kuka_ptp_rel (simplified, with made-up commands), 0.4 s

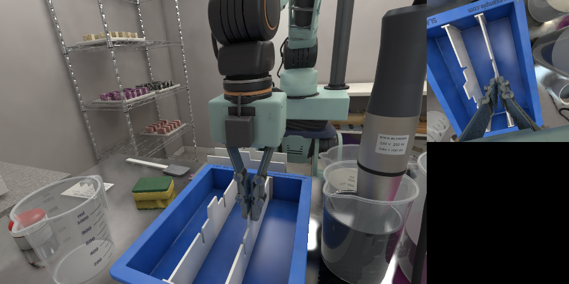R joints -8 49 -17 73 15 61 -11, 638 -21 94, 0 0 -100, 0 100 0, 3. Torso joints 432. Base. Camera 931 62 334, -84 -40 -37, -40 91 -9

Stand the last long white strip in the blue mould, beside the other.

PTP_REL {A1 0.07, A2 0.21, A3 0.03, A4 -0.37, A5 0.00, A6 0.18, A7 0.06}
GRIP(15.0)
